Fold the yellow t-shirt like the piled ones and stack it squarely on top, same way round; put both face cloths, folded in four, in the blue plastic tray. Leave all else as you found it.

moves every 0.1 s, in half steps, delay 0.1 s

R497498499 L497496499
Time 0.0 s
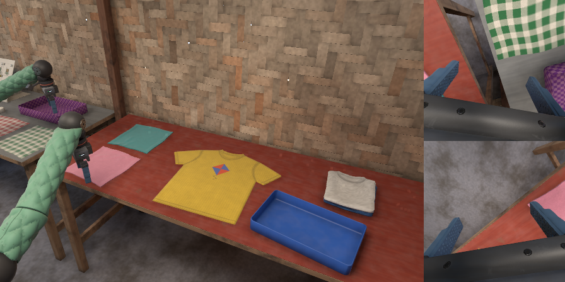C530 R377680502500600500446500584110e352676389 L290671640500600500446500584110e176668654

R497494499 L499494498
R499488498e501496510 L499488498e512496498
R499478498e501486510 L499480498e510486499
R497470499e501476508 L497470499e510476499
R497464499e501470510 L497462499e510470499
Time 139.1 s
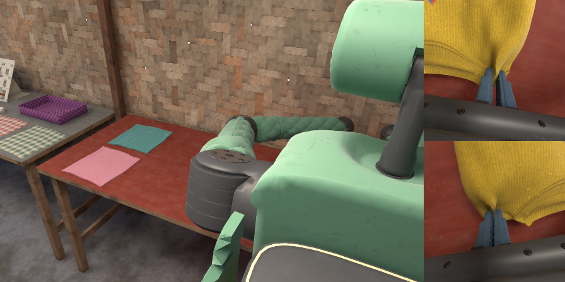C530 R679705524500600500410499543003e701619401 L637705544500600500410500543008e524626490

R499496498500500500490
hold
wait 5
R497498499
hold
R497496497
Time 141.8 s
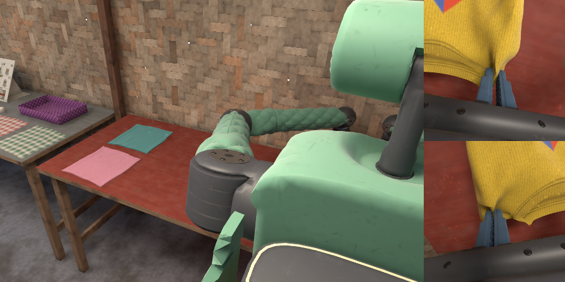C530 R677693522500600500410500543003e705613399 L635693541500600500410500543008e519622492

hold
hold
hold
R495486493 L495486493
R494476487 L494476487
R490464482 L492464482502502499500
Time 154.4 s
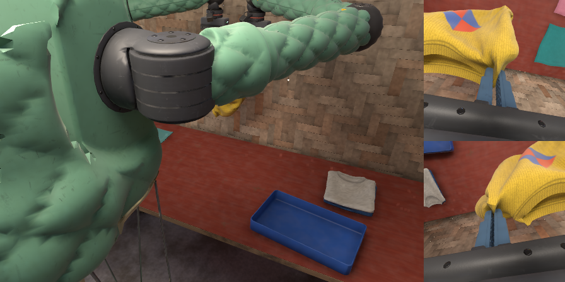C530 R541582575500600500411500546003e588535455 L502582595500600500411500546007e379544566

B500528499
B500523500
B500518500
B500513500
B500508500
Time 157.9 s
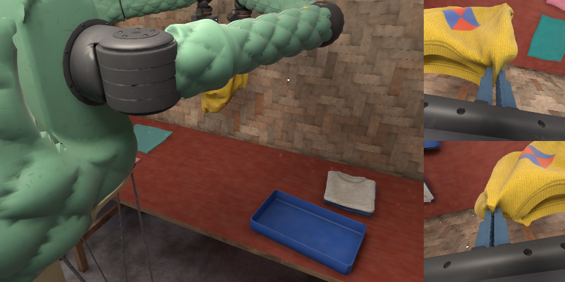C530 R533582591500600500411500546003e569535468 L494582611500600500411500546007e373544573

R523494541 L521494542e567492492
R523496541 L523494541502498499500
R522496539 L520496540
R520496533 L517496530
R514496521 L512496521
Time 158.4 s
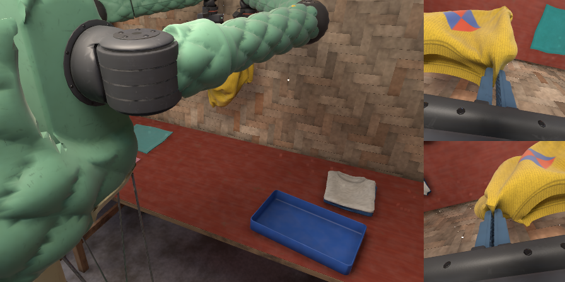C530 R539582603500600500411500546003e562534476 L500582623500600500411500546007e383542571

R505496509 L505496509
hold
hold
hold
hold
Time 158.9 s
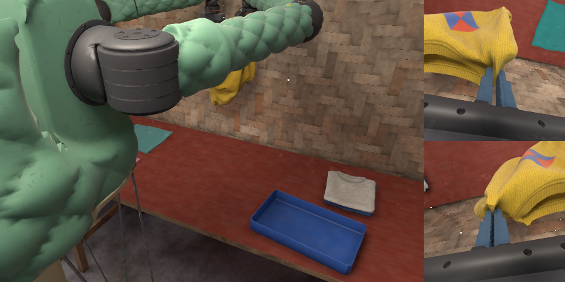C530 R541582606500600500411500546003e560534478 L501582626500600500411500546007e386541571

hold
R499500498
R499508496e474520524 L499508498e536512494
R499522496e474534524 L499522496e537530491
R499538496e474548524 L499538496e535546492
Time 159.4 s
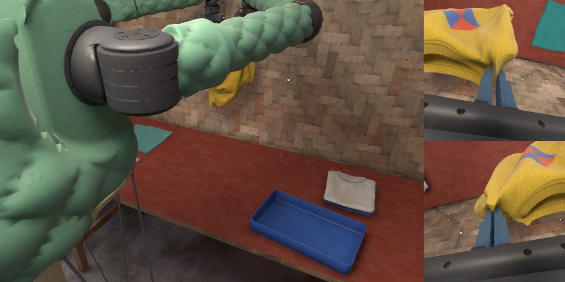C530 R541583606500600500411500546003e560535478 L502583626500600500411500546007e386542571

R499548498e474558524 L499548496e534554495
R499546496e474558524 L499546498e535554492
R499540496e474554524 L499540498e535550492
R499540496e474556524 L499540496e535550492
R499536496e474550524 L496536495e534546495
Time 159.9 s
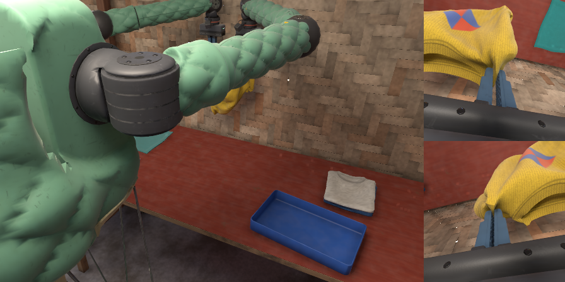C530 R541596606500600500411500546003e560546478 L502596626500600500411500546007e386553571

R499530496e474544524 L499530496e534540495
R499524496e472546524 L499524496e535540492
R499512496e473536526 L499512496e536530494
hold
hold
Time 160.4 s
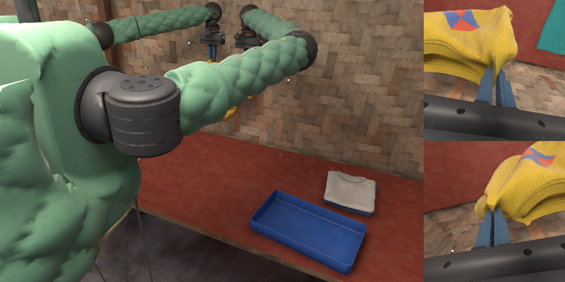C530 R541604606500600500411500546003e560555478 L502604626500600500411500546007e386562571

hold
hold
hold
L499498498
hold
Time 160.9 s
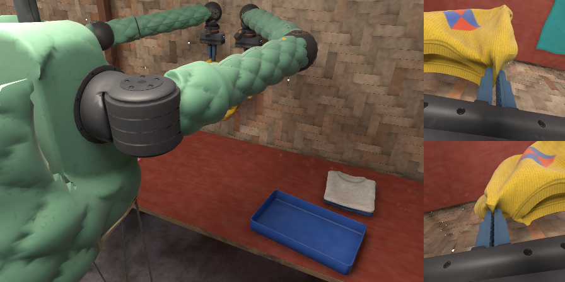C530 R541603606500600500411500546003e560555478 L502603626500600500411500546007e386562571

hold
hold
R493506486 L493504486
R485516476502498499500 L485516476502500499500
R479526463504498499500 L479526465504500499500
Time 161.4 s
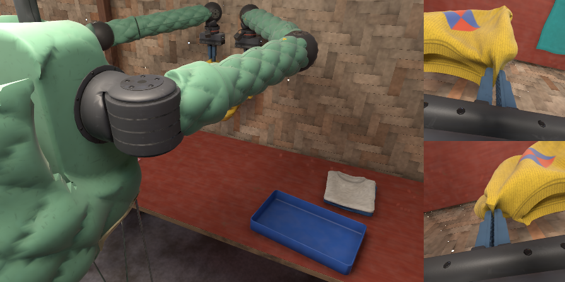C530 R541604605500600500411500546003e560555478 L501604625500600500411500546007e385563571

R474532456506500498500 L474532456506500498500
R474536454506500498500 L473536452506500498500
R473538452504500499500 L473538452504500499500
R474538454504500499500 L474540454504500499500
R475540453503500497500 L474540454503500497500e477528502
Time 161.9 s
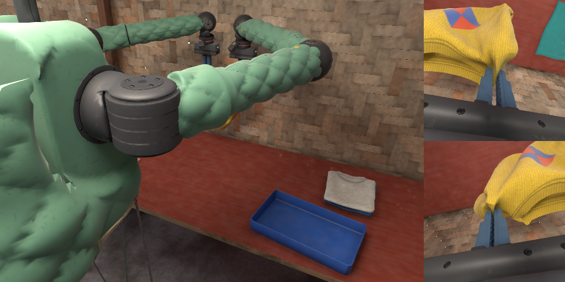C530 R535613595502600505411500545003e569560469 L495613615502600505411500545007e373569572

R474540454503500497500 L475538453503500497500
R475542452506500498500 L474540454504500499500
R475538453506500498500 L475538453504502499500
R478538455504500499500 L475538453503500497500
R475540453504500499500 L475542452503500497500
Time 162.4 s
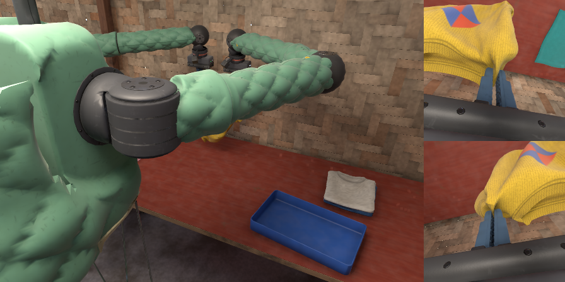C530 R528625583505599509411500546003e576566460 L489624604504600509411500546007e361575573

R476540455504500499500 L476540455504500499500
R476542455503500497500 L476540455504500499500e486524496
R478542455503500497500 L476542455504500499500e482522496
R475542453504500499500 L476542455504500499500
R475542453504500499500 L476542455504500499500
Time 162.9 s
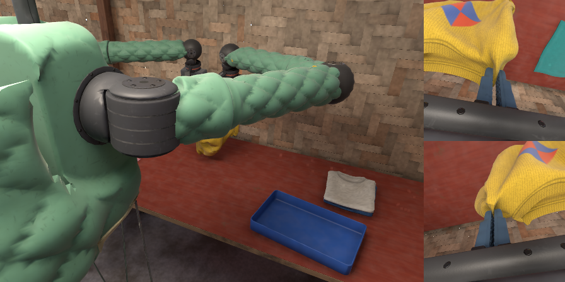C530 R522636572507599513411500546003e580571454 L482636592506599513411500546007e352581572

R478540455504500499500 L476542455503500497500
R477542457504498499500 L476542455503500497500
R476544455503500497500 L476542455506500498500
R478542455503500497500 L476544455
R478544455504500499500e503524490 L476542455504500499500e487524494
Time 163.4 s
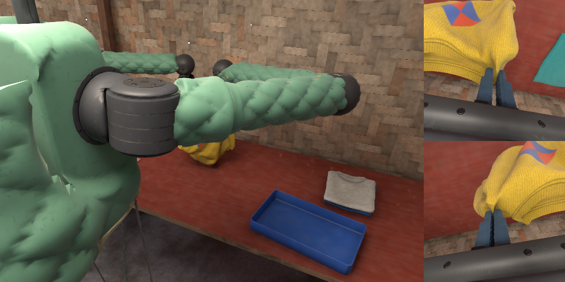C530 R516648560509598516411500545003e583577448 L476648581509598517411500545007e345588570

R477544457504500499500 L477542457503500497500e489524493
R477544457506500498500 L477544457506500498500e485526493
R477542457 L477544459506500498500
R479546457503500497500 L479546457
R480542460503500497500 L479544458504500499500
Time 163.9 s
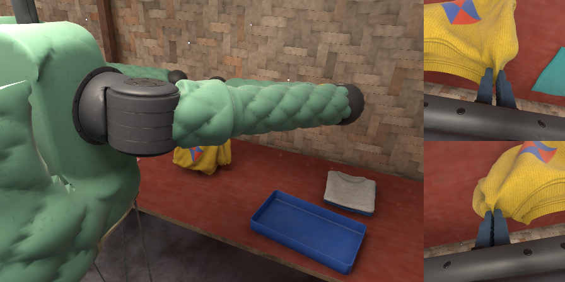C530 R510660549510597520411500545003e585583443 L470660570511597521411500545007e339594568

R482536466504500499500 L482534466
R488524477 L486522479501500497500
R494510487502500499500 L494510487
hold
hold
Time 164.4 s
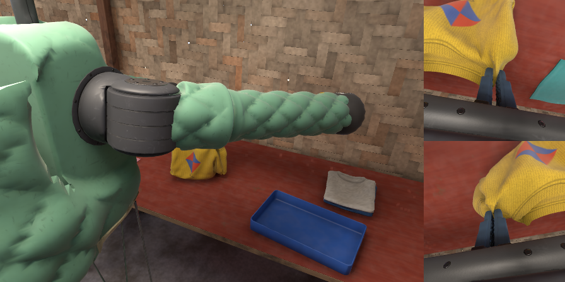C530 R506669542512597523411500545003e585588441 L466669563512597522411501545007e335599566

hold
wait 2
L497496499
hold
hold
L499498498
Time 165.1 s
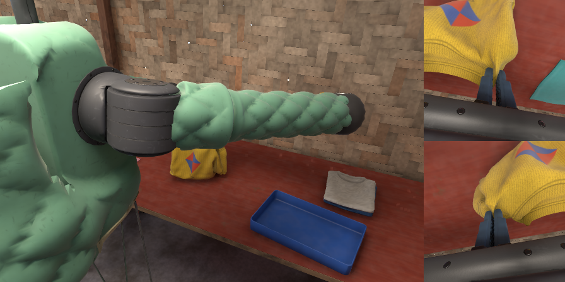C530 R506669542512597523411500545003e585588441 L466669563512597522411501545007e335599566

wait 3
R495506487 L494506489
R490516476 L488516477
R482528466 L482528466e499514496
R478536461 L480534460503502501500
R479540457 L479540457
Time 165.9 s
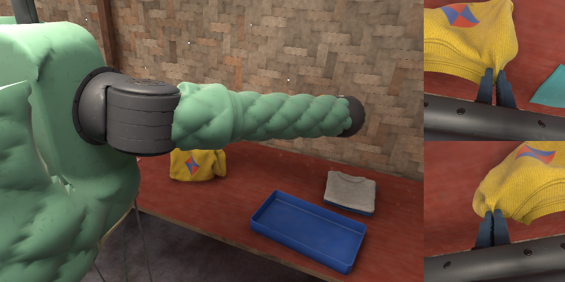C530 R504672539512597523411500545003e585590439 L464672559512597522411501545007e334601565

R479540457 L478542455500500500500
R479540457 L476542455
R477540457499500498500 L477540459
R477542457 L477542459
R479542458 L477542459e497522491
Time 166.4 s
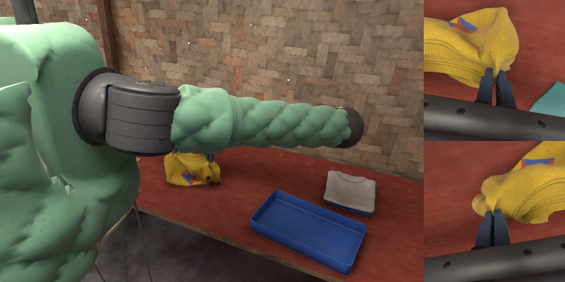C530 R498683528512597523411500545003e585597437 L459684548512597523411500546007e331608562

R479542458 L477542459
R479544457 L479542458
R479544458 L479544458
R480544460 L478542461
R480544460 L478544461
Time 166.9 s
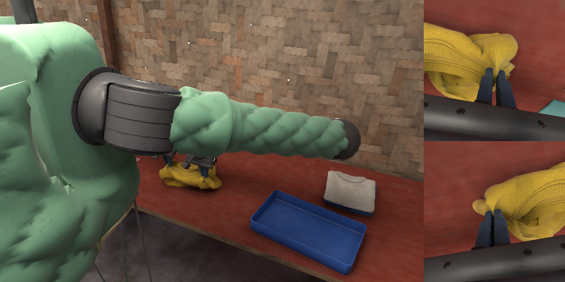C530 R493695517513597523411501545003e583605434 L453696538512597523411500546007e329614559

R480544460 L478544461e498524488
R481542462 L480544460e501524489
R481544462 L481544462e500526487
R483536470 L483536470e501522489
R488524477 L486524479
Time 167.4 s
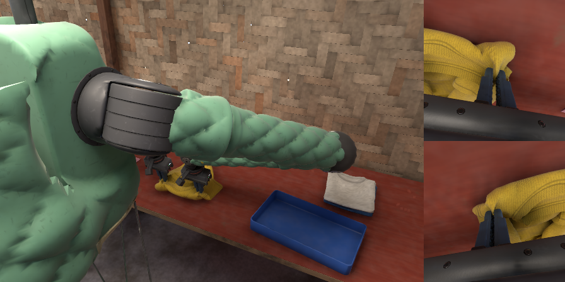C530 R488708508513597523411501545003e581614431 L448708528512597523411500546007e327621556

R494510489 L494510489
hold
R499498498
hold
hold
L499496498502500499533
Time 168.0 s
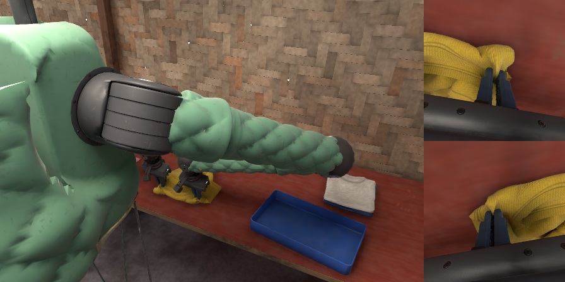C530 R486711505512597523411501545003e580616431 L446711526512597523411500546007e326623554

hold
L497496497
L497494497
L499488496
L499484496
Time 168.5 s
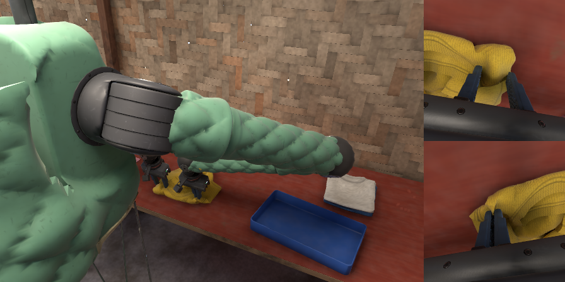C530 R486711505513597523411501545003e580616431 L446711525512596523411500546040e326623554

L497476492
L497468491
L496460489
L494460489
L497472491
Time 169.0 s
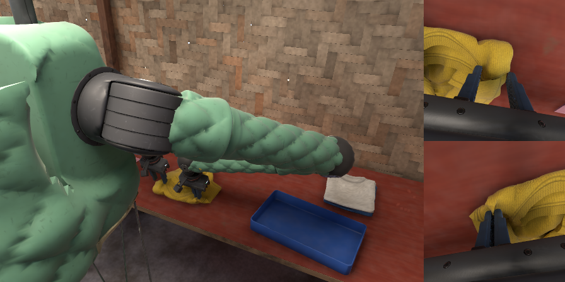C530 R486711505513597523411501545003e580616431 L445703524512596523411500546040e325621555

L499488496e506490506
hold
hold
hold
hold
R499496498500500500533
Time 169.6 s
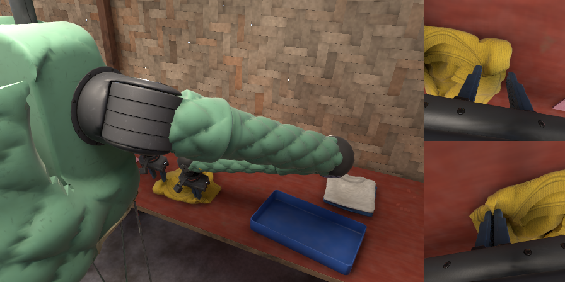C530 R486711505513597523411501545003e580616431 L445701523512596523411500546040e325620556

R499494498
R499494496
R499494496
R499490496
R498484494
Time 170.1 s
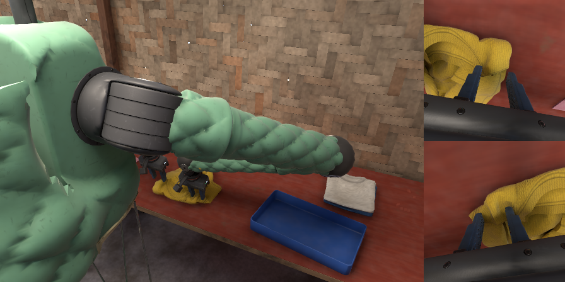C530 R486710505512597523411501545036e580616431 L445701523512596523411500546040e325620556

R497476492
R497468491
R495460491
R494458489
R495470493
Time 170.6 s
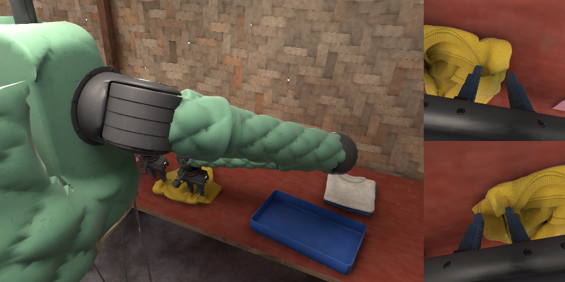C530 R485703503512597523411501545036e582613430 L445701523512596523411500546040e325620556

R498488494
hold
hold
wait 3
R497498499
hold
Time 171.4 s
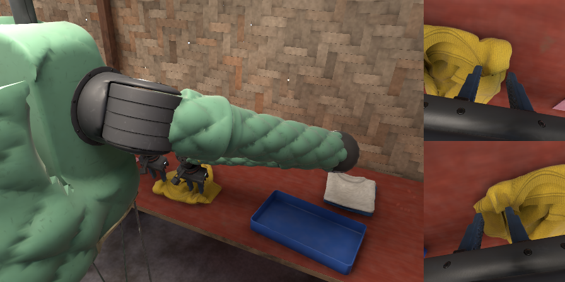C530 R485701502512597523411501545036e582612430 L445701523512596523411500546040e325620556

hold
hold
R502488499498494501500 L505484509496494501496
R504476501496488499500 L512470523494486500500
R507464502492482501500 L519456538491480499500
R508460504489478499500e512452517 L522450545489474499500
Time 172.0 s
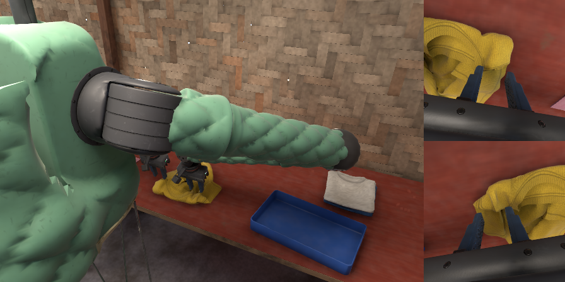C530 R485699503512597522409502541036e583610431 L446698526511597522409501541036e325618556

R510458505489474499500 L526448550489472499500
R510462505489474499500 L528454550489472499500e522482514
R510470505490474501500 L528468552489470499500e523488511
R510480505490476501500 L528480550489470499500e526496508
R513488506492476501500 L530490551492470501500
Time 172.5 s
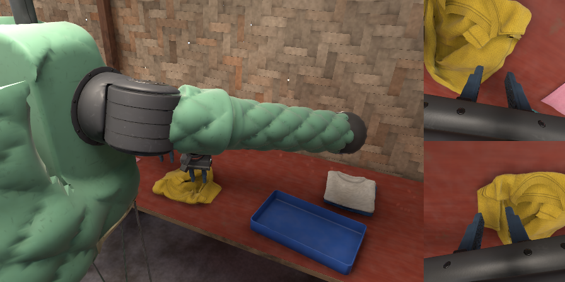C530 R488690505507599515402504520036e586598433 L453687539507599514402505517036e328614559

R515490507494476500500 L531494553494470500500
R515492507494474500500 L531496553496470499500
R513490508494474500500 L533498552496470499500
R514492510494474502500 L535498551496470501500e544506506
R516494509494476502500 L537496551494470502500e547504507
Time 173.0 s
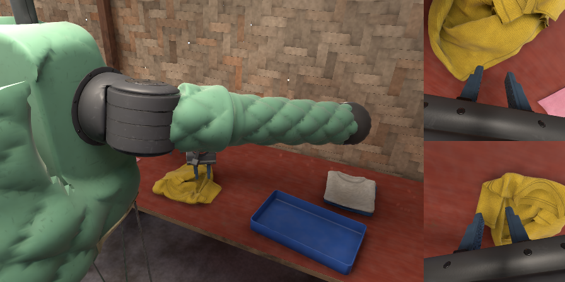C530 R492687507504599509400504497036e587592434 L461686553504600509401505489036e335616560

R517494511494476500500 L539496552494468500500e551506506
R517494511494476500500 L539498552496468499500
R517494511494474502500 L539498552496470499500
R517494513494476502500 L539498550496470501500
R517494513496476499500 L541496551496470501500
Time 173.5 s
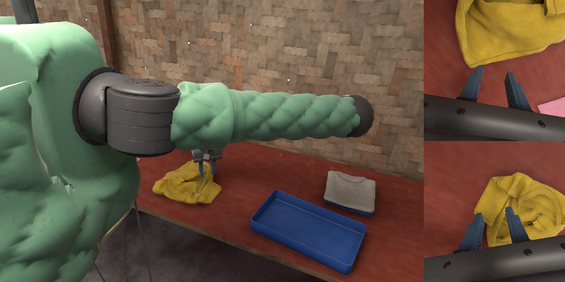C530 R496687510501600504403502474036e588587435 L472686567501600504408502462036e345617561

R517496513496476499500 L540496549496472499500
R514496510496480501500 L533496539496476499500e551502501
R509496507496486501500 L523498524498484501500
L511496513500492500500
hold
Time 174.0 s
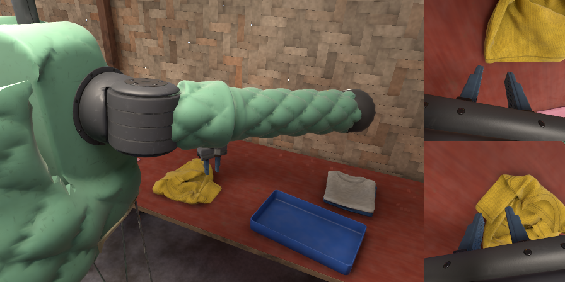C530 R501686514500600500410500456036e588584436 L481686579499600500419499442036e356618562

hold
hold
R497510499500500500496 L497510499500498500503
R500524500500498500500 L496524499500496500500
R498540501502496499500 L495540498500492500494
